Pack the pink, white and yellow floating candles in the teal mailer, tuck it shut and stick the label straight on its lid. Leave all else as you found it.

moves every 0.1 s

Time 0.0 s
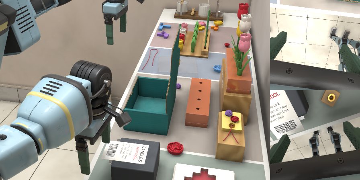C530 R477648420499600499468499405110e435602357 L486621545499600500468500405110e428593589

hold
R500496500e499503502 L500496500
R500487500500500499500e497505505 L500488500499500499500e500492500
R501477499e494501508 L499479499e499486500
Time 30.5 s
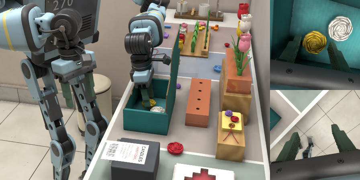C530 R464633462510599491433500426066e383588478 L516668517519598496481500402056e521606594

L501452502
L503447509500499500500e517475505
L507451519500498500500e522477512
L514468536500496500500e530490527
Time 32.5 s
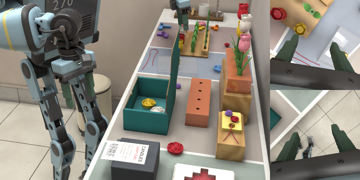C530 R464634462510599491433500426066e383588478 L555639624516599503524499403065e541584698

L519500561501488501500
L518501561500486501500
L517501561500484500500
L516502562500483500500e464482530
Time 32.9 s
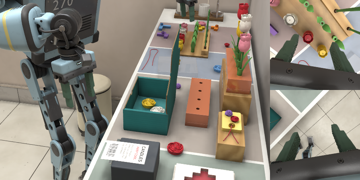C530 R464633462510599491433500426066e383588478 L563639650514599506543500410065e525574717

L515502562500483501500
L515502562500482501500
L515503562500482500500
L514503562500482500500
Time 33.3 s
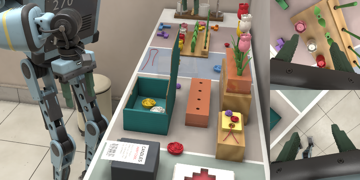C530 R464634462510599491433500426066e383588478 L569640678511599509566499424065e511567726

L515503562500482501500e479494510
L518506560500483501500e487498506
L520511555500484500500e496502502
L523518546500487500500
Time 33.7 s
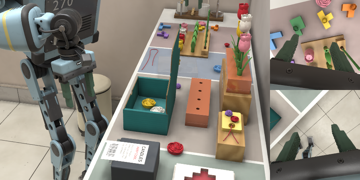C530 R464633462510599491433500426066e383588478 L576643704508599511583500444065e505566729

L525525537500490500500
L527530528501493500500
L527532521501495500500
L522526514500497500500
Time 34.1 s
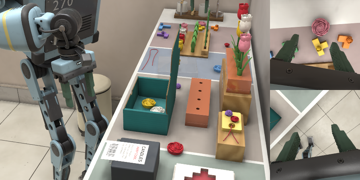C530 R464633462510599491433500426066e383588478 L587654718506599512589500454065e514570725

L515518509500498499500
L507509504
hold
L500500500
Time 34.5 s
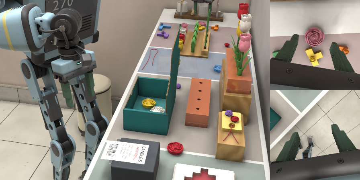C530 R464633462510599491433500426066e383588478 L591659721507599512590499456065e518573722

hold
L500501500
L500508500
L500516500
L500522500
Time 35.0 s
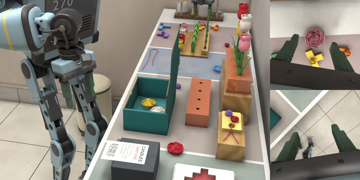C530 R464633462510599491433500426066e383588478 L591663721507599512590499456065e519573721

L501523500
L500521500
L500517499
L500509500
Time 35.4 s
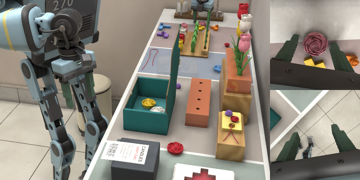C530 R464633462510599491433500426066e383588478 L591671721507599513590499456065e523576719

L500503499
hold
L499500500500500501472
hold
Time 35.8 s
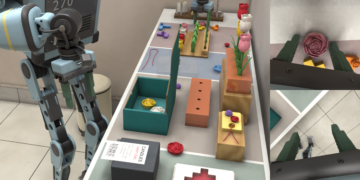C530 R464633462510599491433500426066e383588478 L591672721506599512590500456055e523576719

hold
hold
hold
hold
L501492500
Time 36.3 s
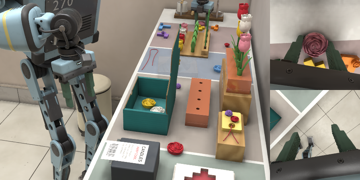C530 R464633462510599491433500426066e383588478 L591672721506599512590500456046e523576718

L500481500
L498466499
L495454495500501500500e480489514
L486451485500504500500
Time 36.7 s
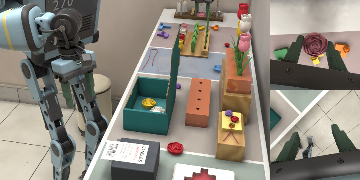C530 R464633462510599491433500426066e383588478 L589656719507599512589500455046e518572723

L477456475500507500500
L471464465500510500500
L469471457500512500500
L472480451500514500500
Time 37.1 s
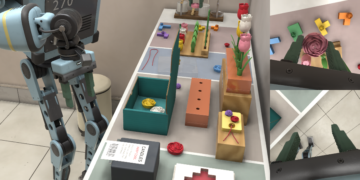C530 R464634462510599491433500426066e383588478 L577641703509599511581499441046e507566728

L477488446500516501500e501501500
L481495442500518501500e510506496
L484498441500518500500e517508492
L485499441500518500500
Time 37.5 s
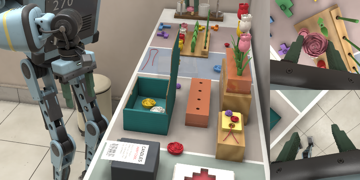C530 R464634462510599491433500426066e383588478 L570639678511599509563500422046e510568727

L485498441500518500500
L485499441499518501500
L485499441499518500500
L485499442500518500500
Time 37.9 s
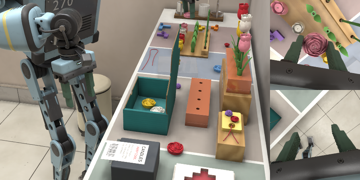C530 R464633462510599491433500426066e383588478 L564639652513599505539500408046e523573719

L484500442500517500500
L483500441500516500500
L482500442500516500500
L481500442499516500500e531517454
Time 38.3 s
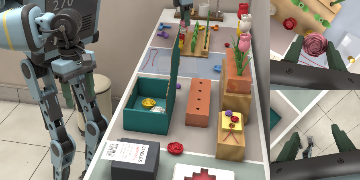C530 R464633462510599491433500426066e383588478 L556639626514599502516500401046e538582703

L479501442499515500500
L479502443500514500500
L478503444500514500500
L477503444500513500500
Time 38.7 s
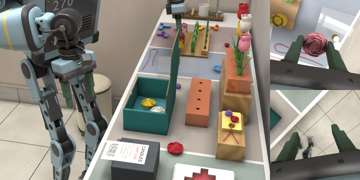C530 R464633462510599491433500426066e383588478 L547640601514599499494500400046e549589680

L476502444500513500500
L476502443499513500500
L477503443499513500500e502506441
L477503444499513500500e498503441
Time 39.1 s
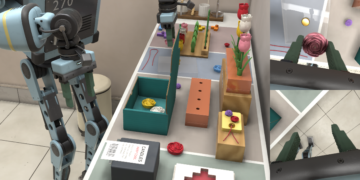C530 R464633462510599491433500426066e383588478 L537641576513599497475500403046e552594654

L476502444499513500500e494503442
L476504444500513500500e490504443
L477502444500513499500e486501444
L477502446499512500500e483500449
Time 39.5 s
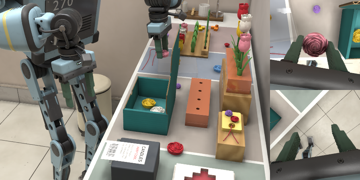C530 R464633462510599491433500426066e383588478 L527642552513599495457501410046e548595629

L479502451499511500500
L485502465499508500500
L491501478499505500500
L497500490499503500500
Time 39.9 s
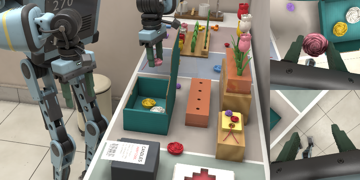C530 R464634462510599491433500426066e383588478 L522643538512599492447500415046e542595614

L500500497500501500500
hold
L500500501
hold
B500498501
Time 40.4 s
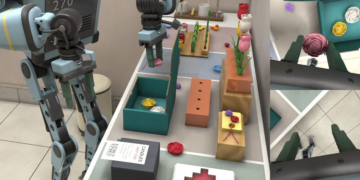C530 R464633462510599491433500426066e383588478 L522643538512599492447500415046e541595613

B501495503
B501491505
B501487507
B502484510
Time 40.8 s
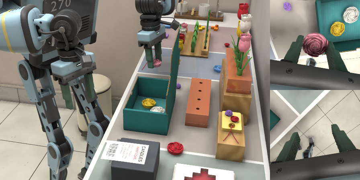C530 R464633460510599491434500425066e382588474 L520643536512599493448500414046e539595612

B502481512
B502478513
B503475515
B503472516
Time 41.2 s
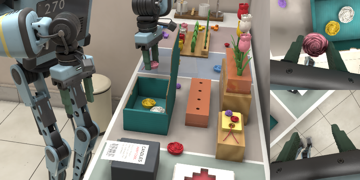C530 R465633453511599491438500422066e382588465 L518643532512599493452500412046e534595609

B503469518
B504467519
B504466521
B504465521
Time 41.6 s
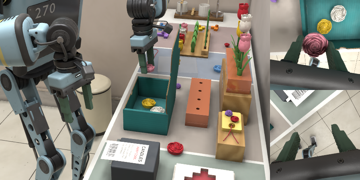C530 R466633444511599492442500418066e383588452 L514643526513599494457500410046e525595604

B505463522
B505462523
B505461523
B504461523
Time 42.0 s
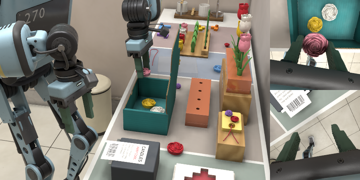C530 R468633434512599493448500414066e384588436 L510643518513599495464500407046e516595597

B504461523
B505462523
B505463522
B504464521
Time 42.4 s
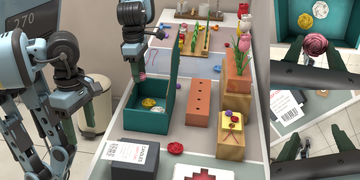C530 R470634423512599494454500411066e387588420 L507643511513599496470500405046e508595590

B504465521
B504467520
B504469518
B503472517
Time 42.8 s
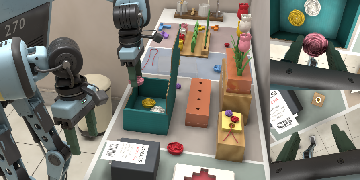C530 R473633415512599495459500409066e390588406 L504643504514599497476500403046e500595583

B503474515
B502477514
B502480512
B502483510
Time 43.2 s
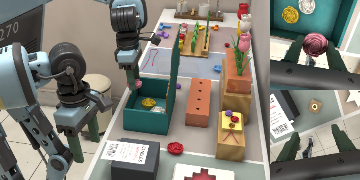C530 R475633409513599495463500407066e393588396 L503643500514599497480500402046e495595578

B502487508
B501490506
B500494504
hold
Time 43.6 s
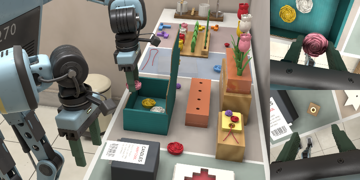C530 R476634407513599495465500406066e395588392 L502643498514599497481500402046e493595576

hold
hold
hold
hold
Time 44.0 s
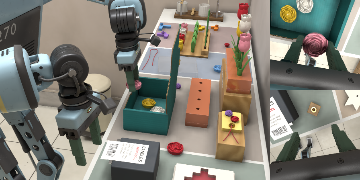C530 R476633407513599495465500406066e395588392 L502643498514599497481500402046e493595576

hold
hold
hold
L505505499
L511512497
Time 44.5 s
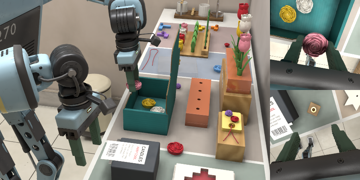C530 R476633407513599495465500406066e395588392 L503644498514599497481500402046e493595576

L517521495
L520529494
L514536495
L505539498
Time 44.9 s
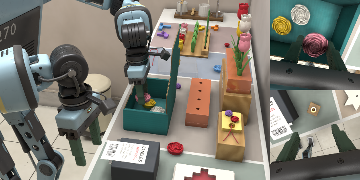C530 R476634407513599495465500406066e395588392 L510656496513599498481500402046e491600573

L501536499
L500531499
L500524499e497508499
L500516500500500500510
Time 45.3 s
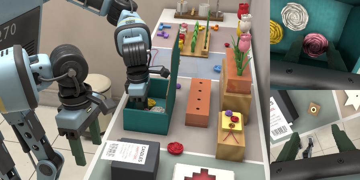C530 R476633407513599495465500406066e395588392 L510670496514599498481500402046e489607572

L500507500
hold
hold
hold
hold
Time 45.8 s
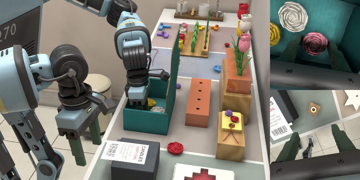C530 R476633407513599495465500406066e395588392 L510672496514599498481500402056e489607572

R504499506500498499500 L500492501
R509497515500495498500 L500481501
R517494528500490496500 L500464500
R524491538500486494500 L500453501
